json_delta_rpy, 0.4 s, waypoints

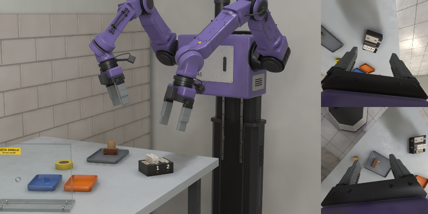R 546 -128 189, -14 28 -95, 45 87 19, 76. L 624 149 153, 25 -14 -96, 36 93 -4, 86. Camera 1996 1089 494, -80 -58 -17, -58 81 0

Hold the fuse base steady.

{"right": {"position": {"x": 5.8, "y": 82.0, "z": -40.7}, "rotation": {"roll": 7.1, "pitch": 15.7, "yaw": -18.5}, "grip": 0.68}, "left": {"position": {"x": 32.2, "y": -26.9, "z": -73.0}, "rotation": {"roll": -0.4, "pitch": -7.6, "yaw": -7.3}}}
